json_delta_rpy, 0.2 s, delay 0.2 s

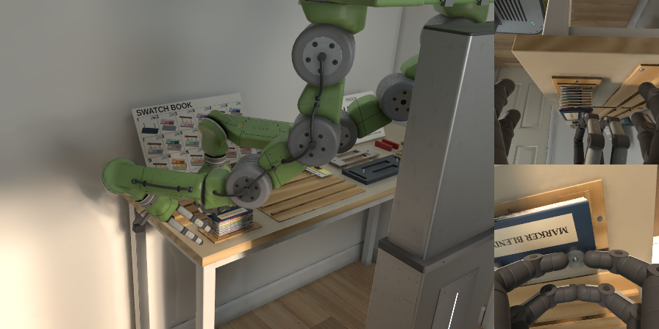R 450 211 49, 7 -1 -100, 14 99 0, 13, tips 17 -14 130, 18 14 130, -18 6 130, -18 -5 130. L 409 311 59, 2 -71 -70, 100 3 0, 126, tips 18 72 147, 18 -72 147, -18 -71 147, -18 71 147. Base. Camera -591 863 711, 74 -55 -39, -58 -82 4

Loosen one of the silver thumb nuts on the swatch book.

{"right": {"position": {"x": -0.2, "y": 2.6, "z": 0.0}, "rotation": {"roll": 0.0, "pitch": 0.0, "yaw": 8.9}, "grip": 0.00}}
